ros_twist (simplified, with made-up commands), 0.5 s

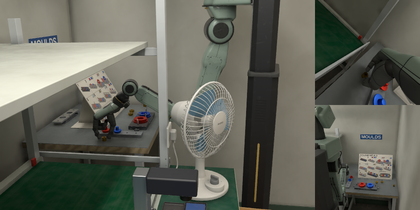R 574 199 826, 4 2 -100, 93 37 5, 13, tips 19 34 149, 20 79 150, 8 53 89, -13 48 80. Base. Camera -149 1437 1371, 33 -90 -27, -94 -33 -3

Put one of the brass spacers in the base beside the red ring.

twist: {linear: {x: 0.000, y: 0.000, z: -0.006}, angular: {x: 0.00, y: 0.00, z: 0.00}}
gripper: {position: 0.003}
thumb: {thumb_x: 0.000, thumb_y: 0.007, thumb_z: 0.000}
index: {index_x: 0.001, index_y: -0.011, index_z: 0.000}
middle: {middle_x: 0.000, middle_y: 0.000, middle_z: 0.000}
ring: {ring_x: 0.000, ring_y: 0.000, ring_z: 0.000}
cmd_vel: {linear: {x: 0.000, y: 0.000}, angular: {z: 0.000}}
